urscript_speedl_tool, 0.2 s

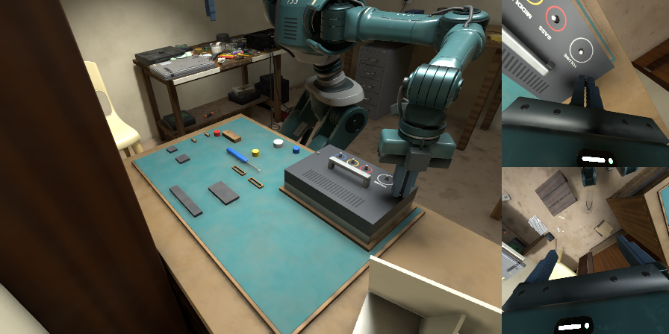R -167 170 1270, 0 100 0, 24 0 -97, 110. L 270 387 438, -1 100 0, 97 1 -24, 6. Base. Camera 477, -4 58 81, 100 6 0

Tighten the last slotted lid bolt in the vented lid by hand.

speedl(in_tool([0.000, 0.000, 0.000, 0.00, 0.00, 0.00]), a=5) # right
rq_move(0) # right
speedl(in_tool([0.000, 0.000, 0.000, -0.02, -0.01, -2.07]), a=5) # left
rq_move(206) # left
set_base([0.000, 0.000, 0.00])
